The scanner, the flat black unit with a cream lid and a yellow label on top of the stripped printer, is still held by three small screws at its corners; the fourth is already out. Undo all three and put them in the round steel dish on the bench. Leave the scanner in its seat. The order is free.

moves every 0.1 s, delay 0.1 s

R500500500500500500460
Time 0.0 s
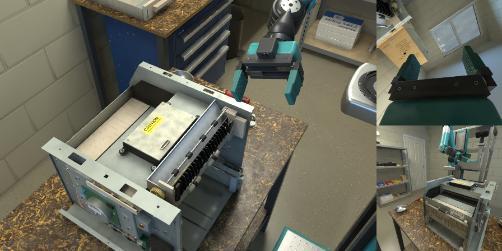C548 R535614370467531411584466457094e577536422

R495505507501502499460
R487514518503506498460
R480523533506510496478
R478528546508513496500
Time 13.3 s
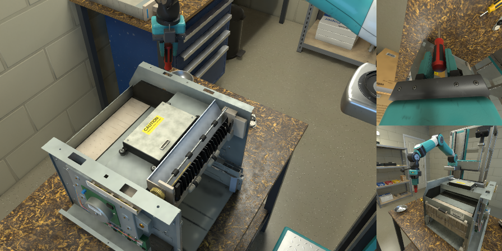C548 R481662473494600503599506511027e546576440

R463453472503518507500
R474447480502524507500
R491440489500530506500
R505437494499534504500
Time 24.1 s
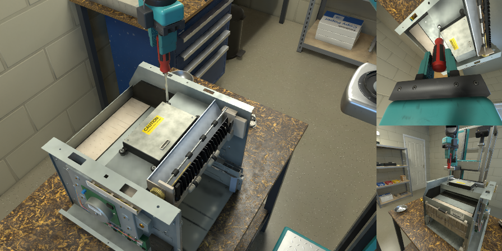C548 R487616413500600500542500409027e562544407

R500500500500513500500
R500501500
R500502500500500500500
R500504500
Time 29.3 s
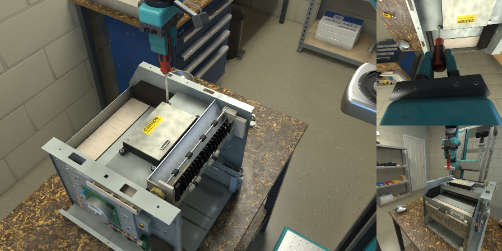C548 R488617414500600500455500411027e562544407

R500496500500504500500
R500495500500524500500
R501497500500545500500
R501499500500557500500
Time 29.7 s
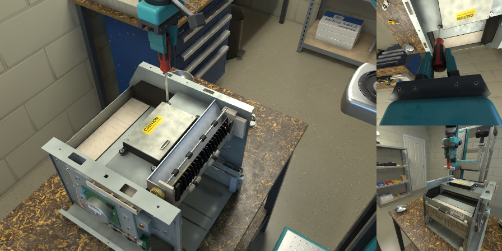C548 R488616414500600500429500430027e562543407

R502500500500559500500
R501500500500558500500
R501500500500559500500
R501500500500560500500
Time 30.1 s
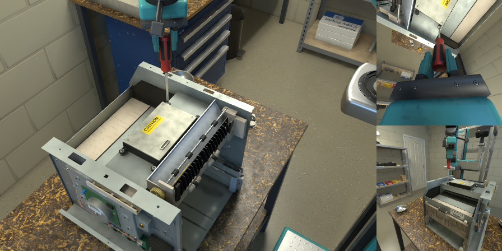C548 R488616414500600500400500506027e563543407

R501500499500559500500
R501499499500560500500
R501499498500559500500
R501500499500558500500
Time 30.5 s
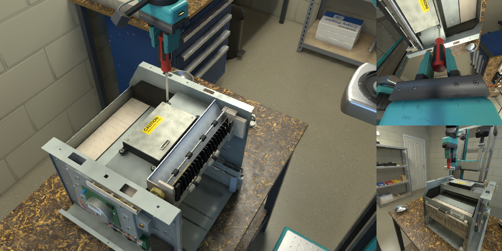C548 R489616413500600500439500579027e563543407

R500500499500558500500
R499500499500559500500
R499499498500560500500
R499500499500560500500
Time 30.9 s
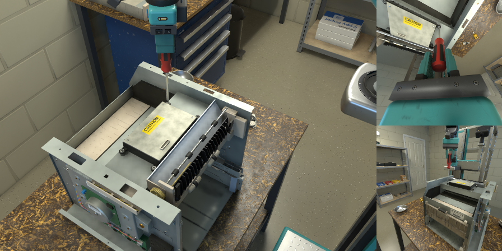C548 R488616413500600500518500598027e563543407

R499500499500559501500
R499500499500558501500
R500499499500559500500
R499499500499559500500
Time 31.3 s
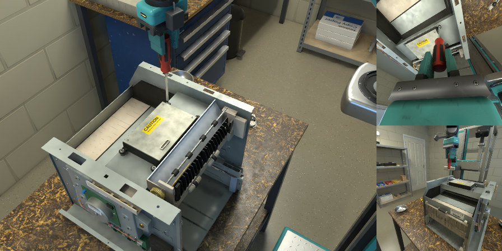C548 R488616412500600500585500552027e563543407

R499500501500560500500
R499500501500559500500
R499500500500558500500
R499500501500558500500
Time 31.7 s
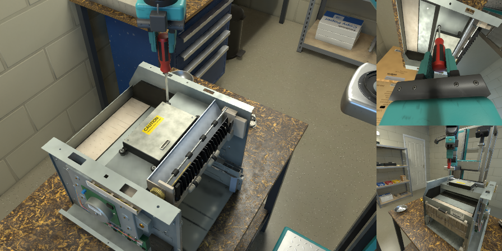C548 R488616413500600500595500470027e562543407

R499500501500559500500
R499499501500559500500
R500499501500555500500
R500500501500535500500
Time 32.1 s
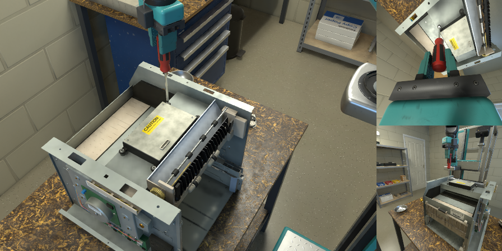C548 R487616413500600500543500410027e562544407

R500500500500515500500
R500501500
R500503500
R500504500500500500500
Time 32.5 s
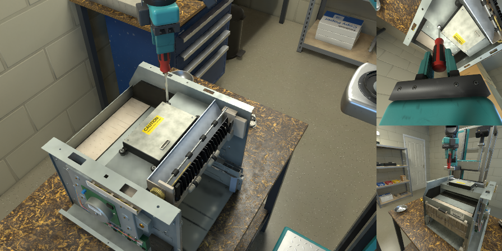C548 R487617413500600500531500405027e562544407

R500504500
hold
hold
R500503499500477500500
R501503498500453500500
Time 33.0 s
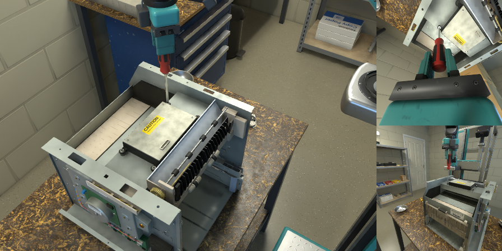C548 R487617413500600500533500405027e562544407

R501503498500441500500
R501502499500440500500
R501503500500440500500
R501503500500440500500
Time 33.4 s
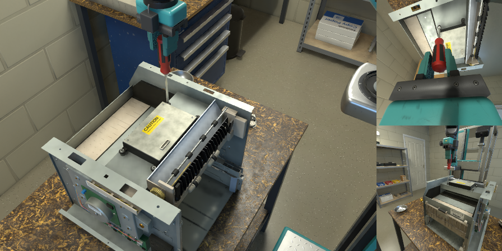C548 R488617413500600500591500458027e562543407

R501502500500439500500
R501502500500439500500
R501503500500440500500
R501503500500441500500
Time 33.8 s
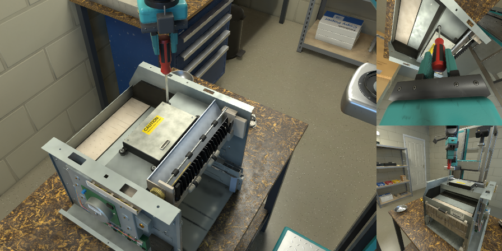C548 R488617412500600500591500541027e562543407

R501503500500440500500
R501502501500440500500
R500503501500439500500
R500503501500440500500
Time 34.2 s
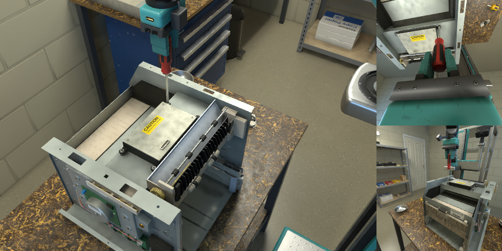C548 R489617413500600500530500595027e563543407

R500503501500440500500
R500502501500440500500
R500503501500439500500
R499503501500440500500
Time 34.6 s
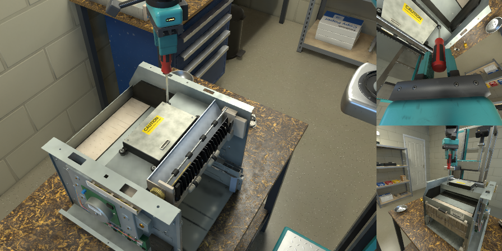C548 R489617413500600500448500586027e563543407

R499503501500439500500
R499502501500441500500
R499502501500440500500
R499503501500439500500
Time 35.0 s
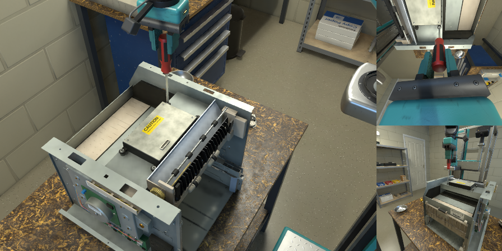C548 R488617414500600500402500518027e562543407

R499503500500440500500
R499502500500441500500
R498502500500441500500
R499503500500445500500
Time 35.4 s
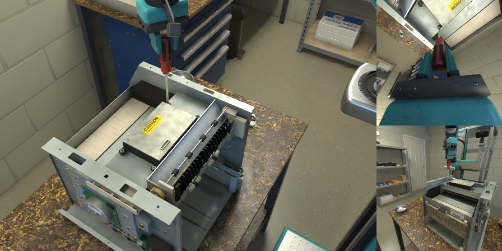C548 R488617414500600500421500438027e562544407

R499503499500463500500
R500503500500484500500
R500503500
hold
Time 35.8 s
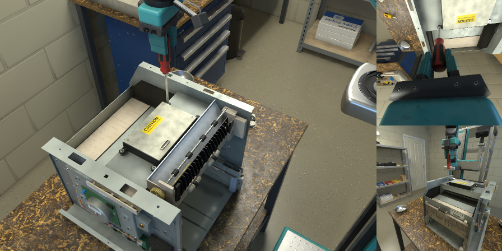C548 R488617414500600500454500411027e562544407

R500502500
R500499500
R500496500500504500500
R501495500500523500500
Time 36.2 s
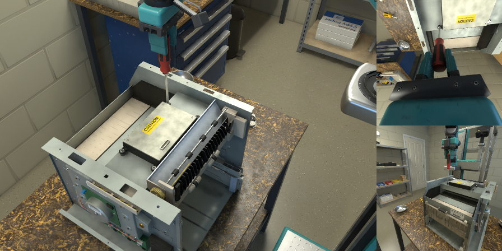C548 R488617414500600500453500412027e562544407

R501497500500545500500
R501499500500556500500
R501500500500559500500
R502500500500558500500
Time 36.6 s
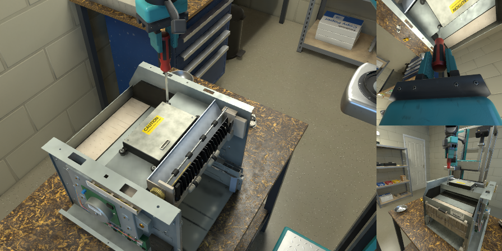C548 R488616414500600500406500465027e563543407

R501500500500559500500
R501500500500559500500
R501500499500559500500
R501500499500558500500
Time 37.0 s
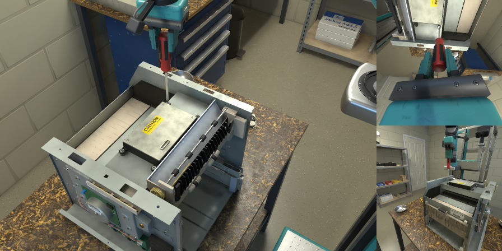C548 R489616414500600500411500546027e563543407

R501499498500559500500
R500499499500560500500
R500499499500560500500
R499500499500558500500
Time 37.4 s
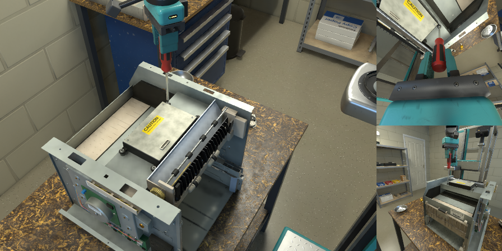C548 R489616413500600500477500597027e563543407

R500500498500559500500
R500500498500558500500
R499500499500558500500
R499500500500559500500
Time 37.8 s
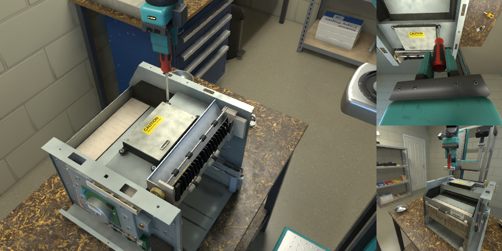C548 R488616412500600500557500583027e563543407

R499500500500560501500
R499499500500560501500
R499499500500560500500
R499500500500560500500
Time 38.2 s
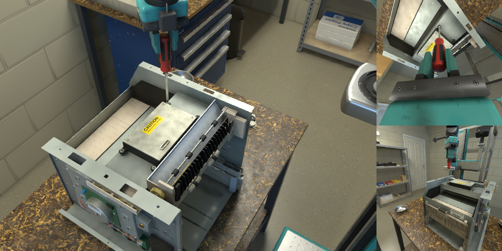C548 R488616412500600500599500512027e562543407

R499500501500560500500
R499500501500560500500
R499500501500559500500
R499500501500559500500
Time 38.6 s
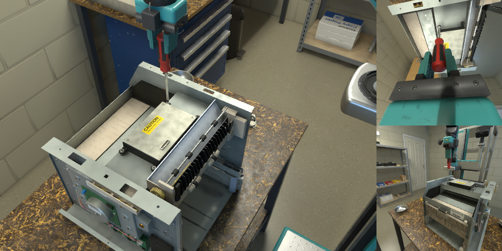C548 R488616413500600500575500434027e562544407

R500499501500556500500
R500499501500536500500
R500500500500514501500
R500501500
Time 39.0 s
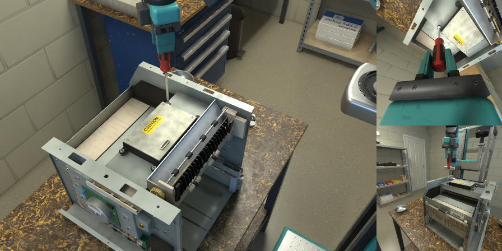C548 R487616413500600500531500405027e562544407

R500503500500500500500
R500504500
R500504500
hold
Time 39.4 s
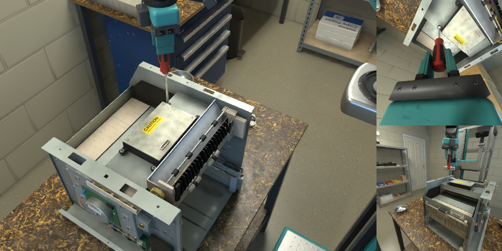C548 R487617413500600500531500405027e562544407

hold
R500503499500477500500
R500503498500453500500
R500503498500441500500
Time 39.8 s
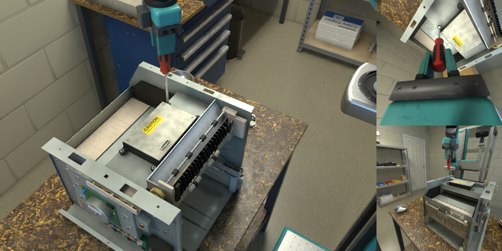C548 R487617413500600500559500419027e562544407

R501502499500441500500
R501503499500441500500
R501503500500441500500
R501503500500440500500
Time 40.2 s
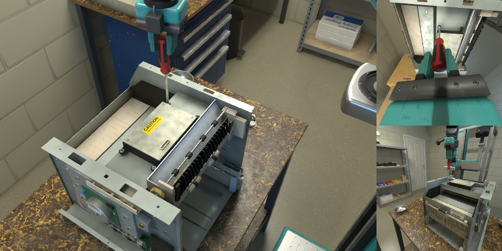C548 R488617412500600500599500489027e562543407

R501502500500439500500
R501503500500439500500
R501503500500440500500
R501502501500441500500
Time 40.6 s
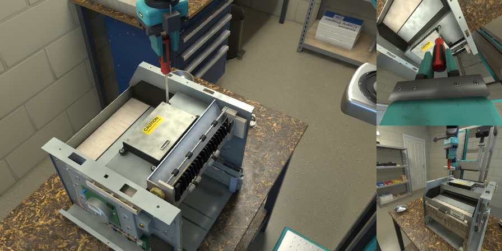C548 R488617412500600500574500568027e563543407

R501502501500440500500
R500503501500440500500
R500503501500439500500
R500502501500440500500
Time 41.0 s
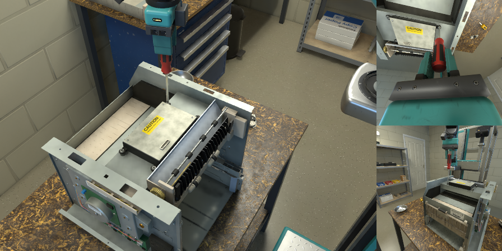C548 R489617413500600500499500600027e563543407

R500502501500440500500
R500503501500439500500
R499503501500440500500
R499502501500440500500
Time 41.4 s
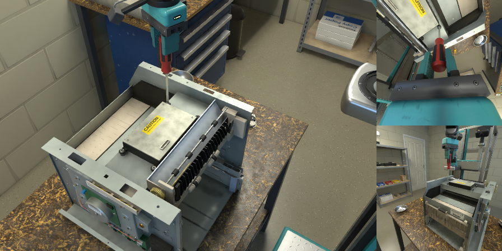C548 R489617413500600500424500565027e563543407

R499502501500440500500
R499503500500441500500
R499503500500440500500
R499502500500439500500
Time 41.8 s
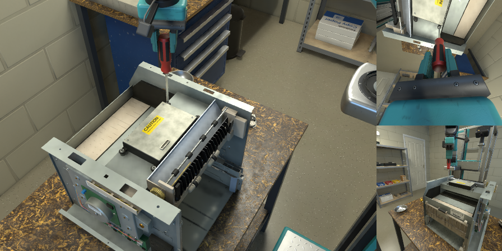C548 R488617414500600500401500486027e562543407

R499502500499440500500
R499503500500439500500
R499503499500443500500
R499503499500464500500
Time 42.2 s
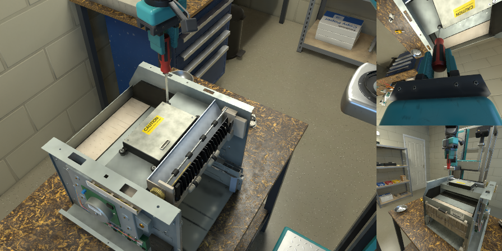C548 R488617413500600500444500417027e562543407

hold
R500503500500497500500
hold
hold
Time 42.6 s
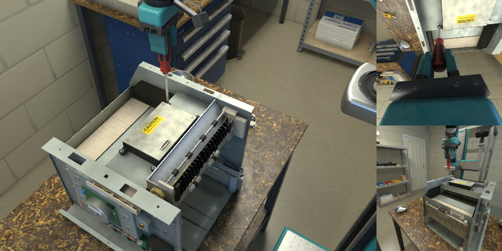C548 R488617414500600500454500411027e562544407

R500499500
R500496500500504500500
R500495500500523500500
R501497500500545500500
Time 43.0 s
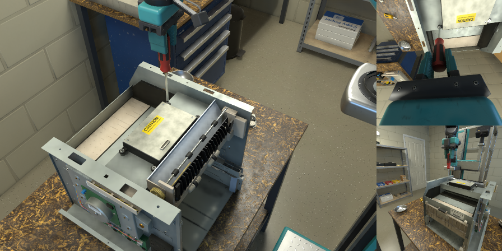C548 R488616414500600500443500418027e562543407

R501499500500556500500
R502500500500559500500
R501500500500559500500
R501500500500558500500
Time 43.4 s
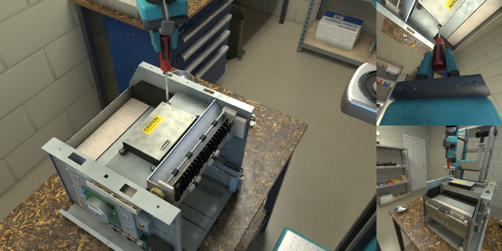C548 R488616414500600500401500485027e563543407

R501500500500560500500
R502500499500560500500
R501500499500558500500
R501499498500558500500
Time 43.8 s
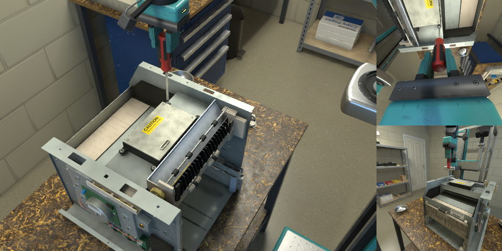C548 R489616413500600500423500563027e563543407

R500500499500560500500
R500500499500559500500
R499500499500559500500
R500499498500558500500
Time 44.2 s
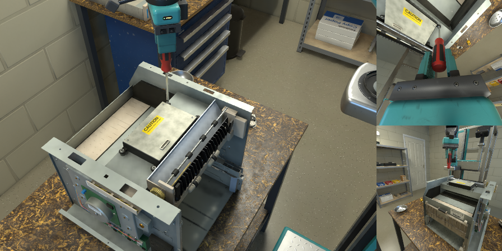C548 R489616413500600500498500600027e563543407

R500499498500558500500
R499500499500559501500
R499500500500560501500
R499500500500559500500
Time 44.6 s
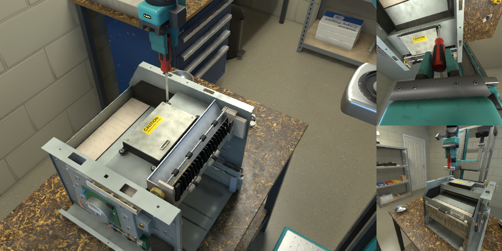C548 R488616412500600500572500569027e563543407

R499499500500560500500
R498500500500559500500
R499500500500559500500
R499500501500559500500
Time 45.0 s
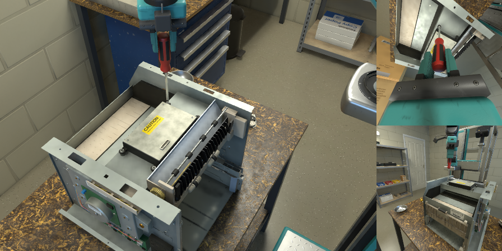C548 R488616412500600500600500492027e562543407

R499499501500560501500
R499499501500558501500
R500500501500560500500
R500500501500555500500
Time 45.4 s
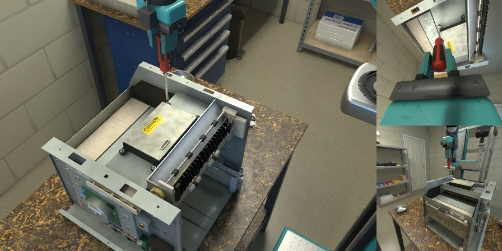C548 R487616413500600500560500420027e562543407

R500500501500537500500
hold
R500501500
R500503499500500500500
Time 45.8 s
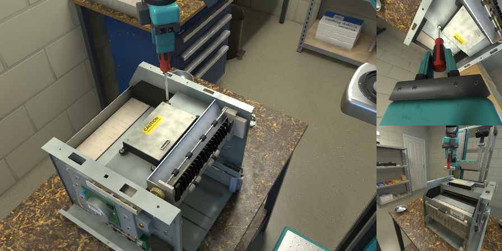C548 R487616413500600500531500405027e562543407

R500504499
R500504500
hold
hold
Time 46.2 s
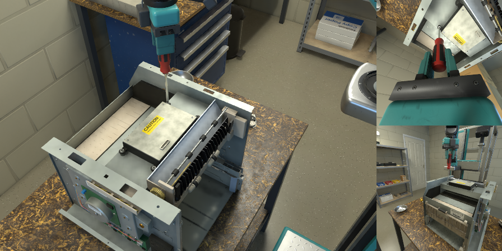C548 R487617413500600500531500405027e562544407

R500503499500477500500
R500503499500453500500
R501503499500441500500
R501503499499440500500
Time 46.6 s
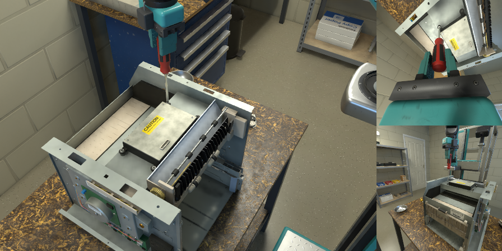C548 R487617413500600500574500433027e562544407

R501503499500440500500
R501503499500439500500
R501503500500440500500
R501502500499440500500
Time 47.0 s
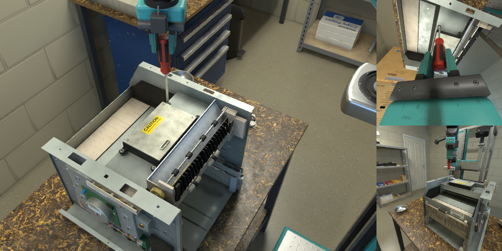C548 R488617412500600500599500511027e562543407

R501503500500440500500
R501503500500441500500
R501503501500440500500
R500502501500441500500
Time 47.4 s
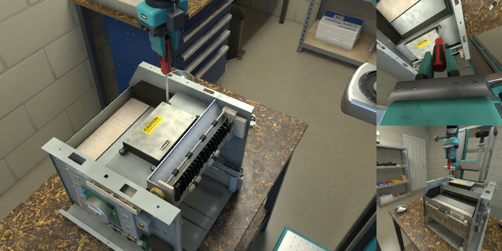C548 R488617413500600500558500581027e563543407

R500503501500440500500
R500503501500439500500
R500503501500439500500
R500503501500440500500
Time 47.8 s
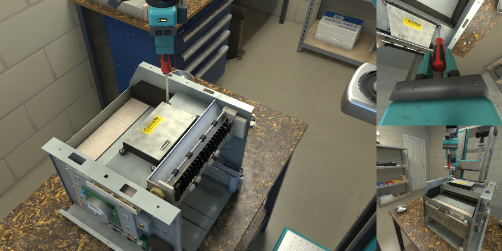C548 R489617413500600500478500598027e563543407

R499503501500440500500
R500503502499441500500
R499503501500441500500
R499503501500440500500
